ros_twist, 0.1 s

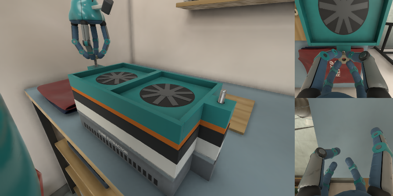R 397 -115 229, 0 0 -100, 80 -61 0, 20, tips 0 -20 123, 75 0 122, 0 14 124, -32 0 123. L 298 456 185, -1 0 -100, -62 -79 0, 17, tips 0 15 123, 15 0 123, 0 -16 123, -16 0 123. Base. Head 47 27. Camera 139 67 248, 61 65 -45, 73 -68 0

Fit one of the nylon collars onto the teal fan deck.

right_twist: {linear: {x: 0.000, y: 0.000, z: 0.000}, angular: {x: 0.00, y: 0.00, z: 0.00}}
right_gripper: {position: 0.021}
right_thumb: {thumb_x: 0.000, thumb_y: 0.000, thumb_z: 0.000}
right_index: {index_x: 0.000, index_y: 0.000, index_z: 0.000}
right_middle: {middle_x: 0.000, middle_y: 0.000, middle_z: 0.000}
right_ring: {ring_x: 0.000, ring_y: 0.000, ring_z: 0.000}
left_twist: {linear: {x: -0.001, y: -0.002, z: -0.010}, angular: {x: 0.00, y: 0.00, z: 0.00}}
left_gripper: {position: 0.003}
left_thumb: {thumb_x: 0.000, thumb_y: 0.000, thumb_z: 0.000}
left_index: {index_x: 0.009, index_y: 0.000, index_z: 0.003}
left_middle: {middle_x: -0.010, middle_y: 0.000, middle_z: 0.000}
left_ring: {ring_x: 0.000, ring_y: 0.000, ring_z: 0.000}
cmd_vel: {linear: {x: 0.000, y: 0.000}, angular: {z: 0.00}}
head: {pan: 0.00, tilt: 0.00}
